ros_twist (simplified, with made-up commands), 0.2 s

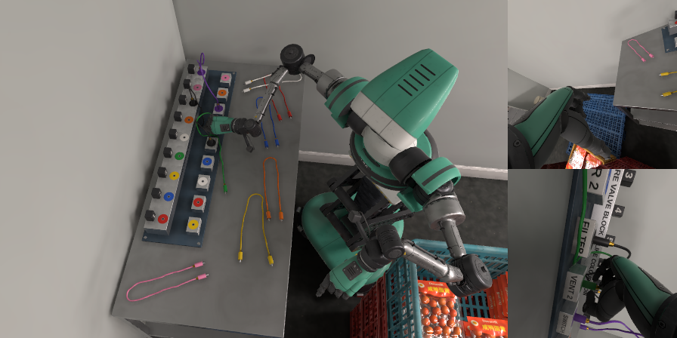R 476 -544 57, -9 -89 -45, 99 -13 7, 12, tips 17 28 107, 17 66 108, 6 45 71, -10 41 63, -22 39 56. L 519 310 316, 0 0 -100, -100 0 0, 72, tips 15 12 123, 16 -105 124, 6 -43 74, -10 -40 66, -22 -39 60. Base. Camera 846 467 1412, -25 -45 -86, -86 51 -2

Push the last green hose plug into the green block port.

right_twist: {linear: {x: -0.018, y: 0.037, z: 0.030}, angular: {x: 0.00, y: 0.00, z: 0.00}}
right_gripper: {position: 0.012}
right_thumb: {thumb_x: 0.000, thumb_y: 0.000, thumb_z: 0.000}
right_index: {index_x: 0.000, index_y: 0.000, index_z: 0.000}
right_middle: {middle_x: 0.000, middle_y: -0.002, middle_z: 0.005}
right_ring: {ring_x: 0.000, ring_y: -0.001, ring_z: 0.007}
right_little: {little_x: 0.001, little_y: 0.001, little_z: 0.007}
left_twist: {linear: {x: 0.000, y: 0.000, z: 0.000}, angular: {x: 0.00, y: 0.00, z: 0.00}}
left_gripper: {position: 0.072}
left_thumb: {thumb_x: 0.000, thumb_y: 0.000, thumb_z: 0.000}
left_index: {index_x: 0.000, index_y: 0.000, index_z: 0.000}
left_middle: {middle_x: 0.000, middle_y: 0.000, middle_z: 0.000}
left_ring: {ring_x: 0.000, ring_y: 0.000, ring_z: 0.000}
left_little: {little_x: 0.000, little_y: 0.000, little_z: 0.000}
cmd_vel: {linear: {x: 0.000, y: 0.000}, angular: {z: 0.00}}
